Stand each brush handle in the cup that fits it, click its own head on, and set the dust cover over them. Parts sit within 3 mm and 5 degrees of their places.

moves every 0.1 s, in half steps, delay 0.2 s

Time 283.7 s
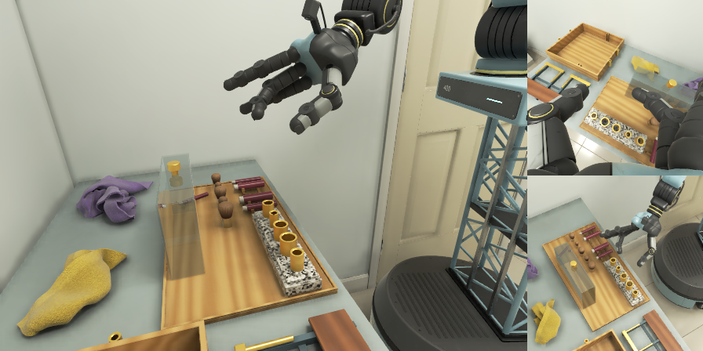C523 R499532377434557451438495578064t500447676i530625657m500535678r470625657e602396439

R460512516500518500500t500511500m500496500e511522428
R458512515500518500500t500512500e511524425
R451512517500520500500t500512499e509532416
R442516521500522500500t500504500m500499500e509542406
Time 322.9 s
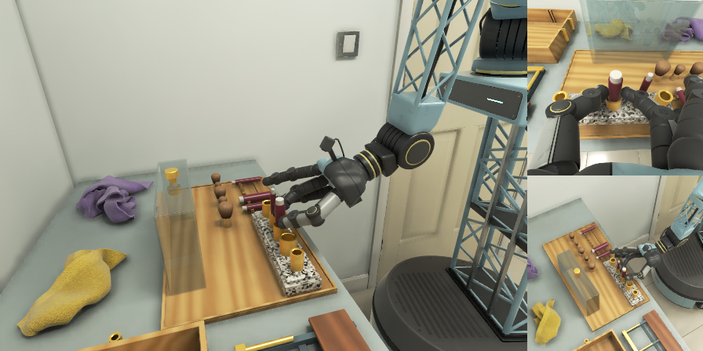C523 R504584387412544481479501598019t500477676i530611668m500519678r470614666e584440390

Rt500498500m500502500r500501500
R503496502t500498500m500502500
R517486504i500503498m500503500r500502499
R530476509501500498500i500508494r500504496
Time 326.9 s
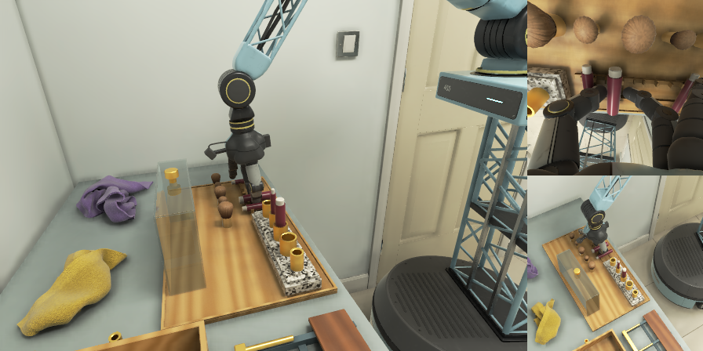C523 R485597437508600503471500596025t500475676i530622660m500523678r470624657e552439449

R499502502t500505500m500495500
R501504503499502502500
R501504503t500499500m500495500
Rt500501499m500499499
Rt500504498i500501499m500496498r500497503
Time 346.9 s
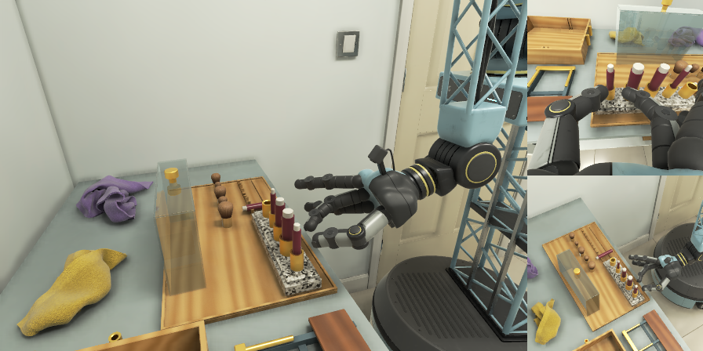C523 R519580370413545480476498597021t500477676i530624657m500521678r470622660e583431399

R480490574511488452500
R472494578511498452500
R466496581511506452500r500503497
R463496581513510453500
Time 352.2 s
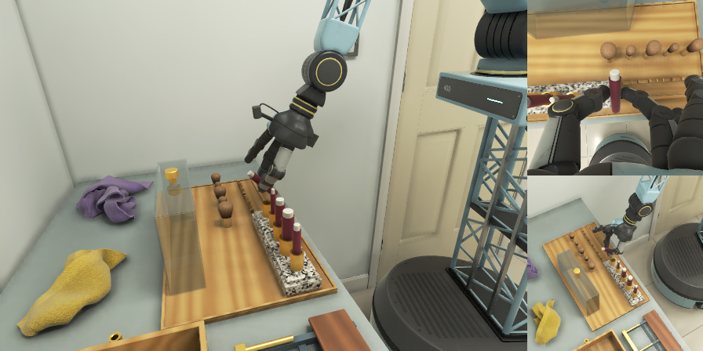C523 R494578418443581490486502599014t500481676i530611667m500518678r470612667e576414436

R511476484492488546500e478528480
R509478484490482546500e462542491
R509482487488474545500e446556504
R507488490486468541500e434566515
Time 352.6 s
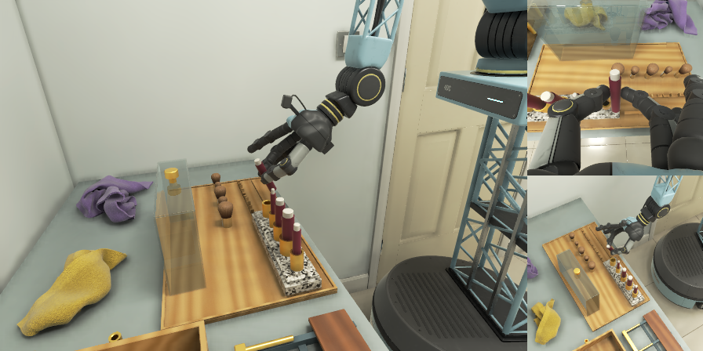C523 R496571414421558482478501598014t500481676i530611668m500518678r470611668e573419431

R505496493487464537500e428574520
R503514495489468529500e429582519
R501536498492480519500e435584509
R500544500494490508500e453570501
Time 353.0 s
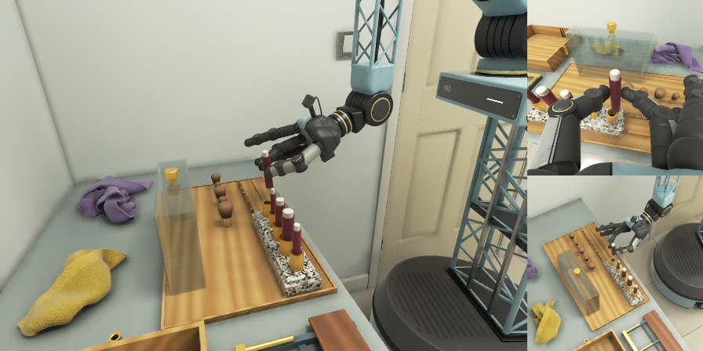C523 R498568411415533459457500590014t500481676i530611668m500518678r470611668e561432435

R499528502498496503500
R501510503499498502500
R499500502
hold
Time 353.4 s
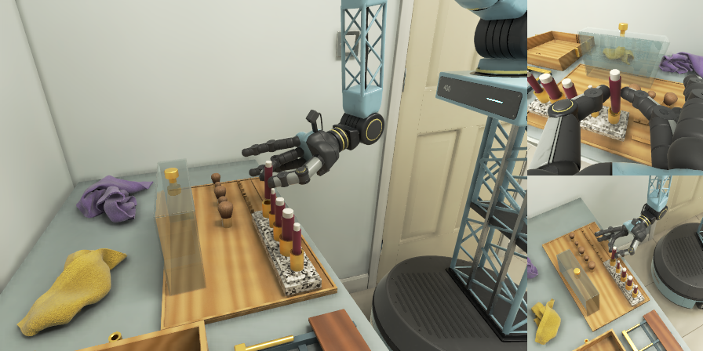C523 R498574411416526452451500587014t500481676i530611668m500518678r470611668e554441435

hold
hold
R498500499498500496500
R495502497496500492500
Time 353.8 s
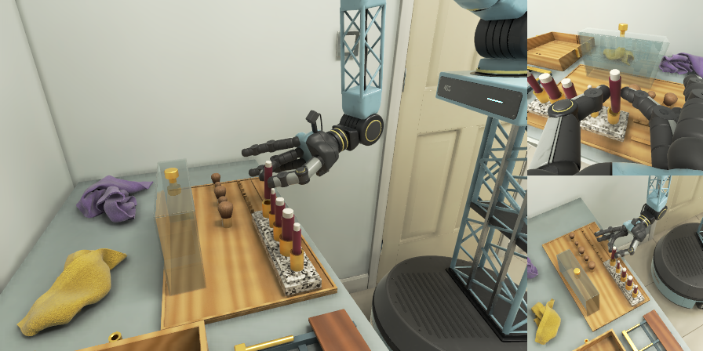C523 R498574411416526452450500587014t500481676i530611668m500518678r470611668e554441435

R494502498496500492500
R496502499497500493500
R500504500
R500506500
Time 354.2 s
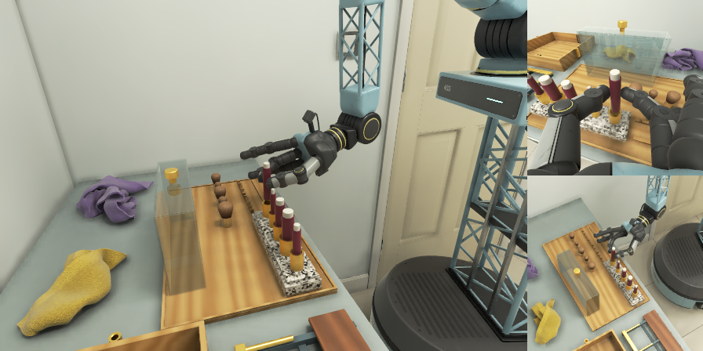C523 R497575410417529451451505587014t500481676i530611668m500518678r470611668e555439436

R500510500
R500510500
R502512501
R502512501
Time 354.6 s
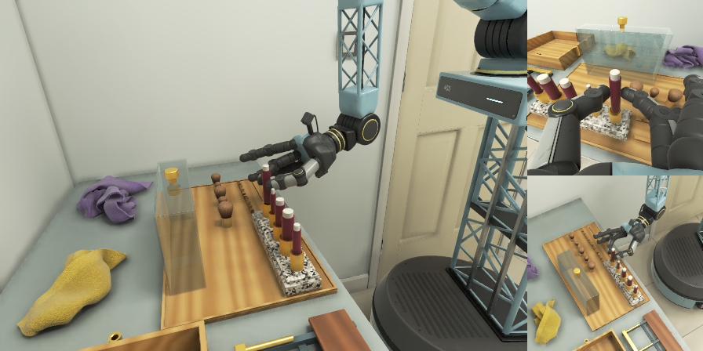C523 R497576410418529451451505587014t500481676i530611668m500518678r470611668e554441436

R500512500
R500510500
R500510500
R500512500
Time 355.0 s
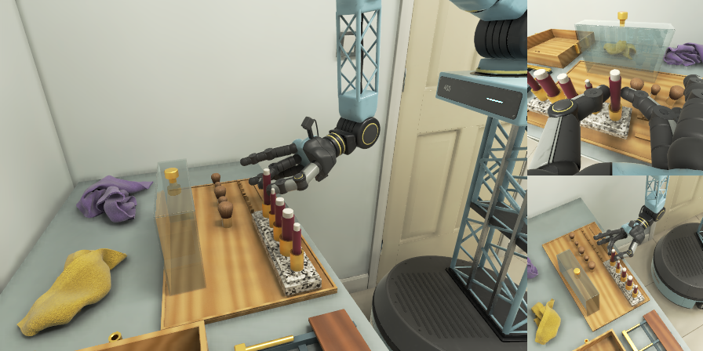C523 R497579410418529451451505587014t500481676i530611668m500518678r470611668e552443436

R500512500
R500512500
R500512500e496512492
R500512500
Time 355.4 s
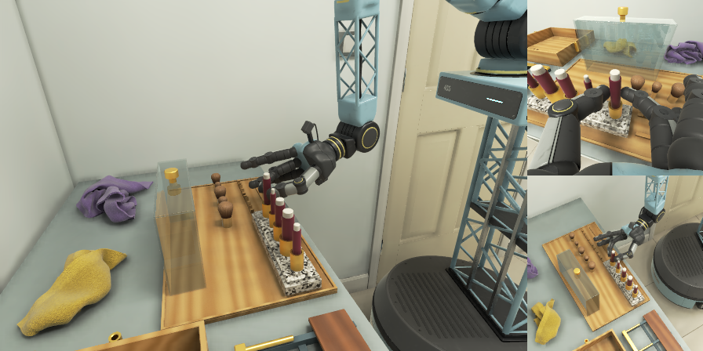C523 R497582410418529451451505587014t500481676i530611668m500518678r470611668e551446436

R500510500
R501510503
R502510501
R500508500
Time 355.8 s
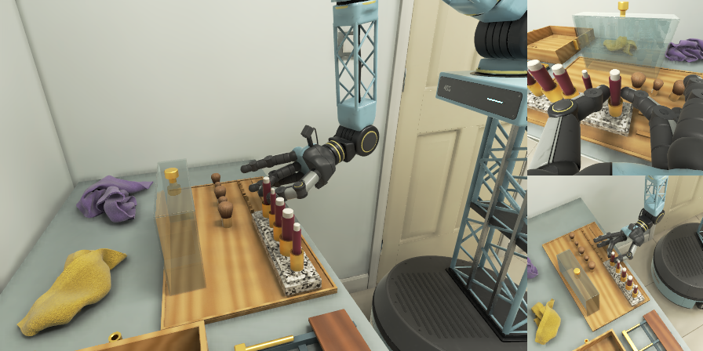C523 R497584411418529451451505587014t500481676i530611668m500518678r470611668e550448435

R500504500
hold
hold
hold
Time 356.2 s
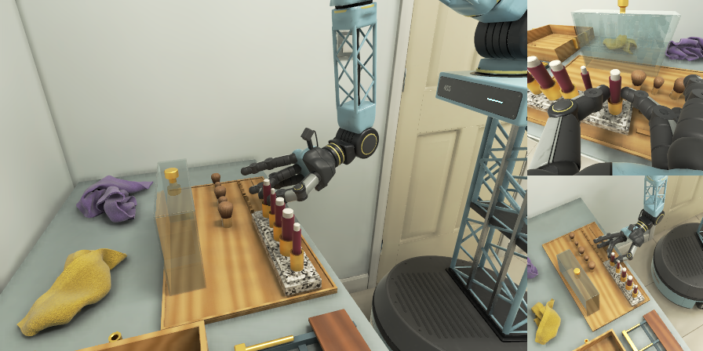C523 R497585411418529451451505587014t500481676i530611668m500518678r470611668e549449435

R502500501t500502499m500497499
R503500502t500501500m500499500
R503500502t500499500m500501500
Rt500499500
Rt500499500m500501500
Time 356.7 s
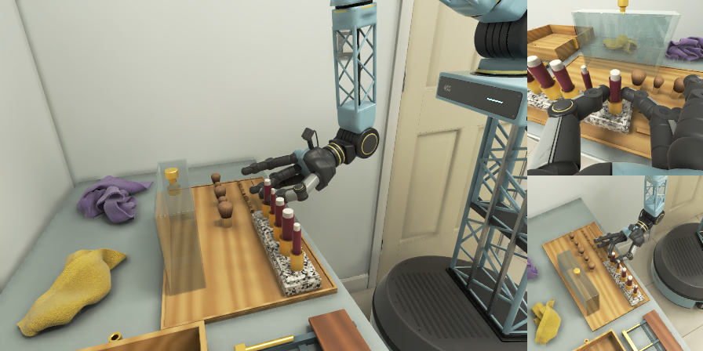C523 R497585411418529451451505587015t500480676i530611668m500519678r470611668e549449435

Rt500498500m500501500
Rt500497500m500502500
R503498502i500501499r500501499
R516490509i500507495r500507495
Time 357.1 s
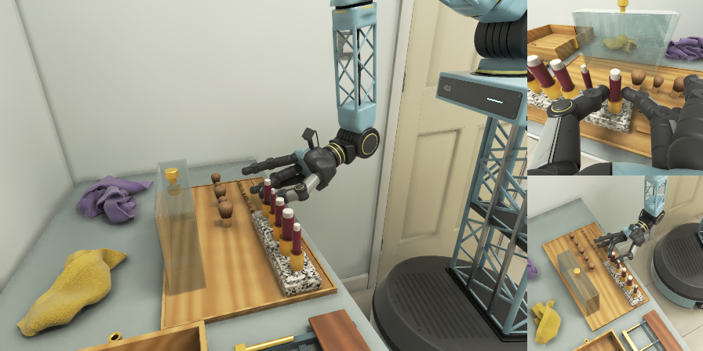C523 R498585411418529451451505587018t500478676i530611668m500520678r470611668e549450435

R527484517500498500500i500510492r500510492
R531482526502484497500t500499500i500511492r500510492
R523486533507470493500i500508494r500507494e510470524
R497488539511458491500r500505496e515470506
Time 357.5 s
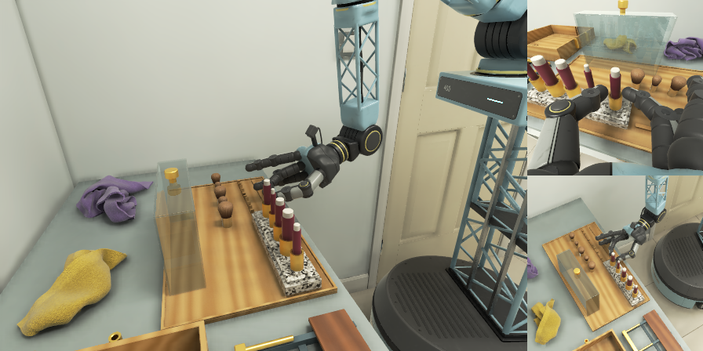C523 R502582414420530448447505585022t500476676i530620661m500521678r470619661e550447438

R473490539514452490500i500502498e515480486
R443492541517450490500e510500465
R423490541517452490500e501512474
R409488537517452493500i500503497e490518500
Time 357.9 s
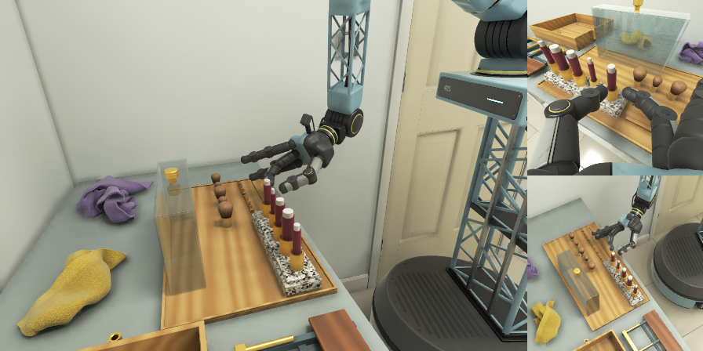C523 R500581420439539431426502567022t500476676i530624658m500521678r470624657e552443436

R404488536517452493500e480526518
R403490530516456494500e474538516
R407498515517462497500
R423512502513470499500
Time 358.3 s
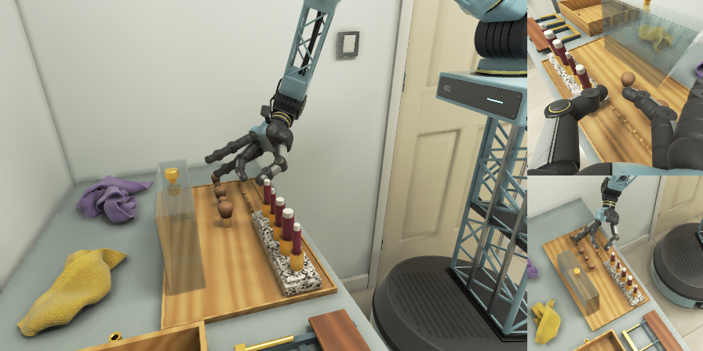C523 R481578427469551420407501537023t500476676i530622659m500522678r470624657e549449438

R454530500507484500500
R480536501502494501500
R496520499
hold
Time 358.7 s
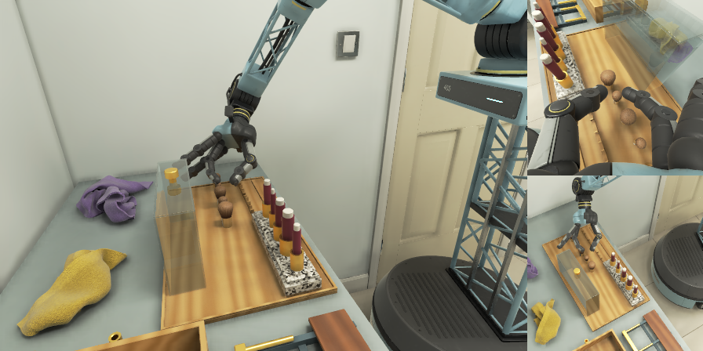C523 R468583428485557420402501519023t500476676i530622659m500522678r470624657e543460439

hold
hold
R497506493500502500500t500499500m500501500
R495510489t500496500m500504500
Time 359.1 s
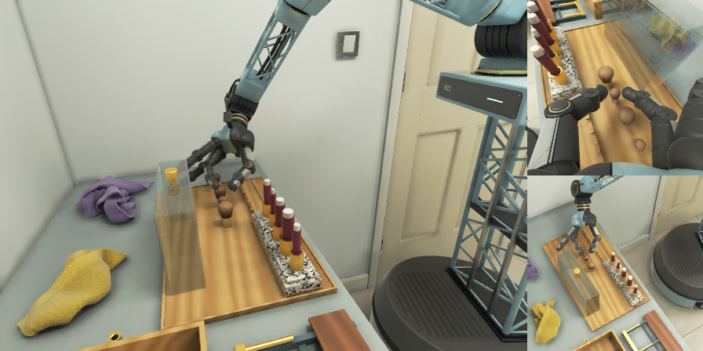C523 R468584428485557419402500519023t500476676i530622659m500522678r470624657e543460439

R496516488
R498522492
R498524492
R498522492
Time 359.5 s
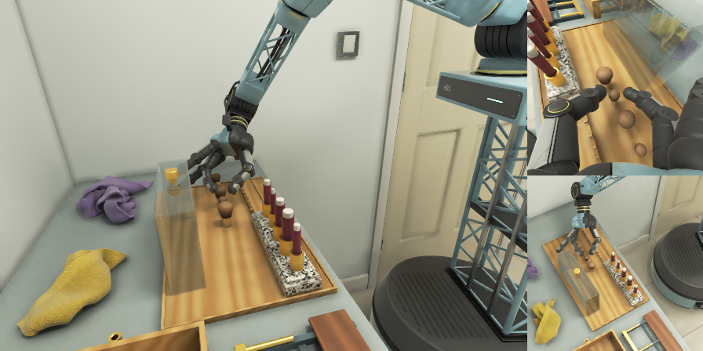C523 R467587426484557419402500520029t500473676i530622659m500525678r470624657e543462439

R500518493
R501514496
R499508497
hold
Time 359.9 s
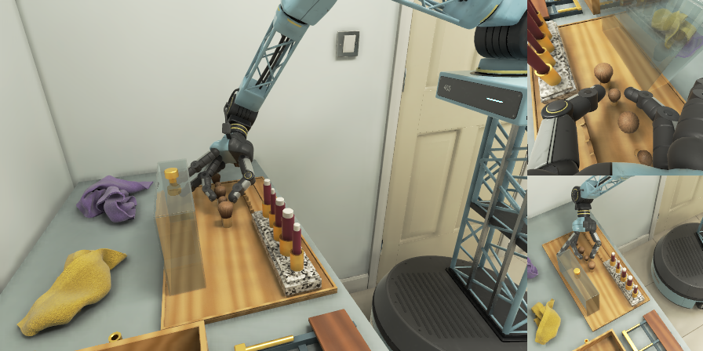C523 R467591425484557419402500519030t500472676i530622659m500525678r470624657e542465438

R500498500502500501500
R500498500
Rt500502500i500502498m500498500
R500502500t500506500m500495500
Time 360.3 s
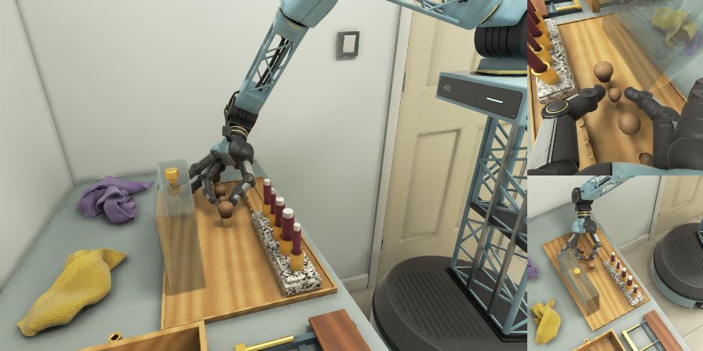C523 R467592424484557420402500519030t500472676i530622659m500525678r470624657e542465438

hold
Rt500506500m500495500
Rt500506500m500495500
R500500500t500506500m500495500
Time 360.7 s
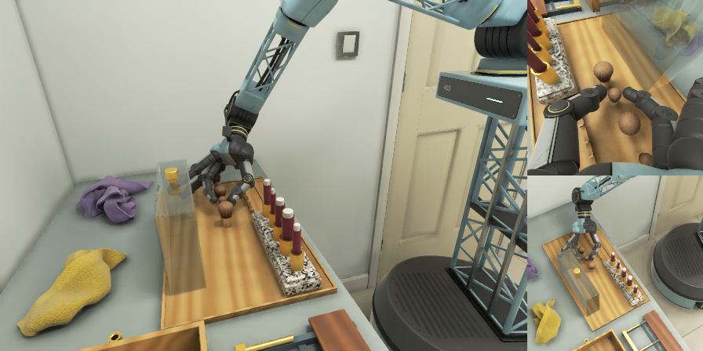C523 R467592424484558420402500519022t500476676i530622660m500521678r470624657e542465438

Rt500503499i500502498m500496498r500499501
R500496500i500499500m500495497r500494505
R500478500i500498502r500493506
R503456499i500498501r500492506
